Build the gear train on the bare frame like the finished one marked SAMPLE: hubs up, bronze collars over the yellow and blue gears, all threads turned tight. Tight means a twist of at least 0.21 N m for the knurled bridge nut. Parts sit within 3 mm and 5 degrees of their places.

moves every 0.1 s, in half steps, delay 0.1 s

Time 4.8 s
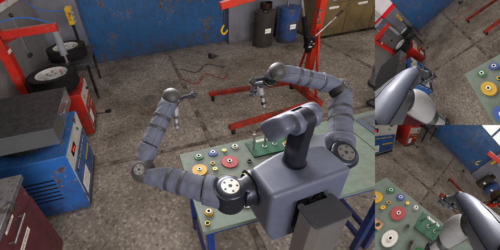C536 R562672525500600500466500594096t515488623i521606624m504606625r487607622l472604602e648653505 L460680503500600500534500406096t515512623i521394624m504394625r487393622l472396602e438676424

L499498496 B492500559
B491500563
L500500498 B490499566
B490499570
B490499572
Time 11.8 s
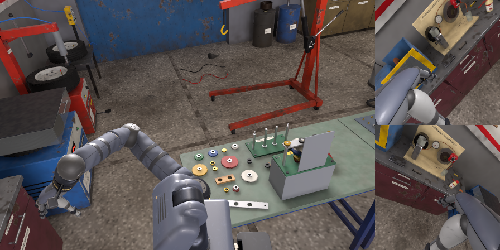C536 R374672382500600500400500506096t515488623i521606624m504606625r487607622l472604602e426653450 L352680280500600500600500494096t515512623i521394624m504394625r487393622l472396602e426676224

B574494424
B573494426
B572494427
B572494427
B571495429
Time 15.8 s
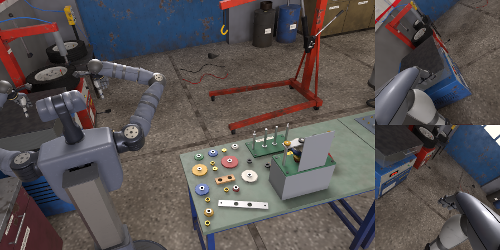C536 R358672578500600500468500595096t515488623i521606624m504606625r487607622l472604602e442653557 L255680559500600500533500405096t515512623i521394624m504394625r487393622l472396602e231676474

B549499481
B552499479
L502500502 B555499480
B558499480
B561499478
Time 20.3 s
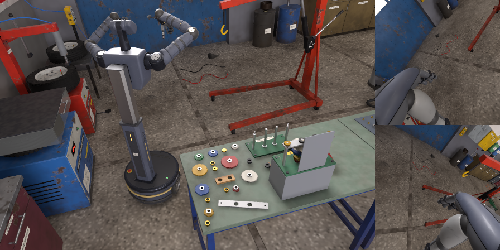C536 R433672803500600500531500595096t515488623i521606624m504606625r487607622l472604602e488653737 L339680849500600500469500405096t515512623i521394624m504394625r487393622l472396602e270676798

B503500482
B504500478
B504500475
R502500498 B505500471
L502500498 B506499467
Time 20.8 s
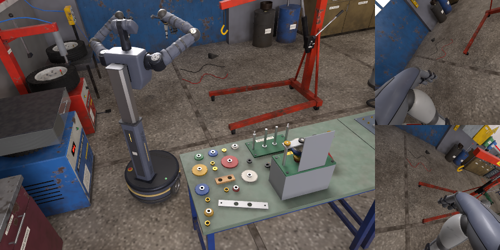C536 R442672799500600500538500593096t515488623i521606624m504606625r487607622l472604602e491653730 L352680853500600500462500407096t515512623i521394624m504394625r487393622l472396602e278676805

B507499463
B508499460
B508499456
R504500499 B509499452
R502500498 B510499448
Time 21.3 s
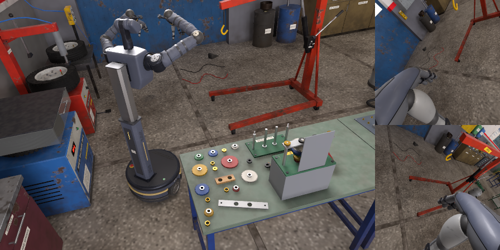C536 R458672790500600500552500586096t515488623i521606624m504606625r487607622l472604602e496653715 L378680856500600500448500414096t515512623i521394624m504394625r487393622l472396602e297676821

L502498498 B510499444
B511499441
B511499438
B512499436
B512499433
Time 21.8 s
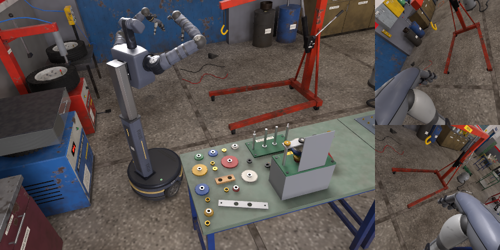C536 R479672772500600500569500572096t515488623i521606624m504606625r487607622l472604602e500653691 L416680855500600500431500428096t515512623i521394624m504394625r487393622l472396602e328676838

B513499430
B513499427
B514499424
R502500498 B514498422
B515498421
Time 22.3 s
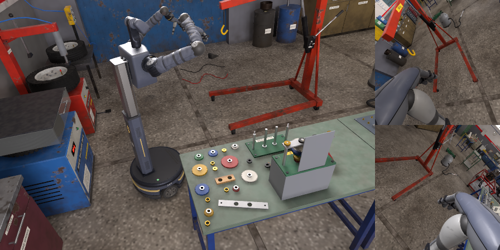C536 R499672745500600500586500550096t515488623i521606624m504606625r487607622l472604602e497653662 L461680841500600500414500450096t515512623i521394624m504394625r487393622l472396602e371676849

B515498420
B515498419
L500498498 B515498417
B515498416
B515498415
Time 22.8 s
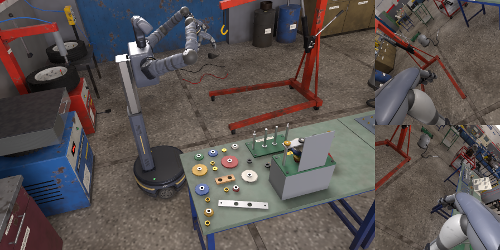C536 R512672708500600500598500521096t515488623i521606624m504606625r487607622l472604602e484653630 L505680812500600500402500479096t515512623i521394624m504394625r487393622l472396602e421676847

B516498414
B516498413
L500500498 B516498413
R498498498 B515498414
B515498414
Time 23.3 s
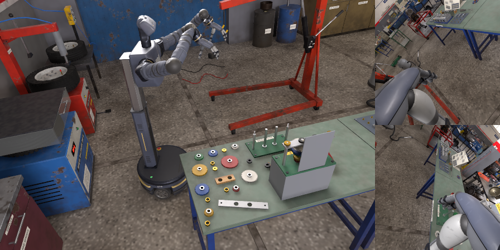C536 R512672667500600500599500488096t515488623i521606624m504606625r487607622l472604602e460653603 L540680768500600500401500512096t515512623i521394624m504394625r487393622l472396602e472676828

B515497414
B516497414
B515497417
B515497419
B514497420
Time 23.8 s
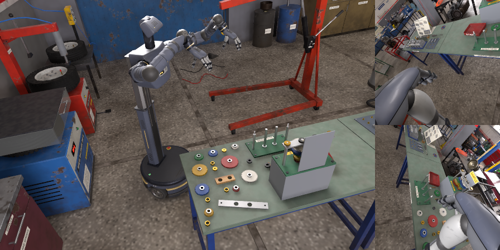C536 R499672629500600500590500457096t515488623i521606624m504606625r487607622l472604602e429653585 L558680715500600500410500543096t515512623i521394624m504394625r487393622l472396602e513676794

B514497422
B514497424
R498500500 B513497426
B513497429
B512497431
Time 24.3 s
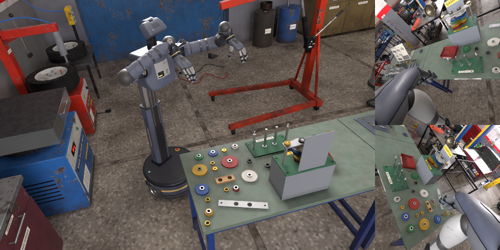C536 R476672599500600500573500431096t515488623i521606624m504606625r487607622l472604602e396653578 L558680663500600500427500568096t515512623i521394624m504394625r487393622l472396602e540676752

L498500502 B512497435
B511497438
B511497440
L500498502 B510497443
B509497446
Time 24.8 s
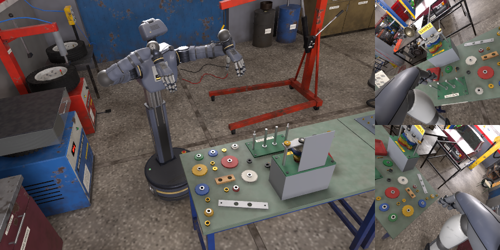C536 R451672580500600500553500415096t515488623i521606624m504606625r487607622l472604602e367653580 L547680621500600500447500585096t515512623i521394624m504394625r487393622l472396602e552676710

B508497449
B507497451
B507497454
B506497457
B506497461
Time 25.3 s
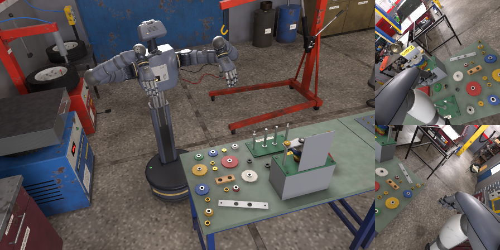C536 R430672570500600500536500407096t515488623i521606624m504606625r487607622l472604602e347653587 L531680593500600500464500593096t515512623i521394624m504394625r487393622l472396602e553676678

R502500502 L500500502 B505497464
B505497467
B504497471
L500500502 B504497476
B503497480
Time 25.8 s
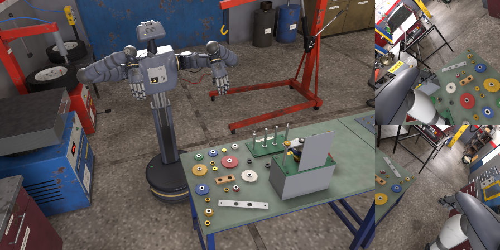C536 R415672566500600500524500403096t515488623i521606624m504606625r487607622l472604602e334653593 L519680576500600500476500597096t515512623i521394624m504394625r487393622l472396602e551676657

B502497484
R502500502 L502500502 B501497488
R502498502 B501497492
hold
hold
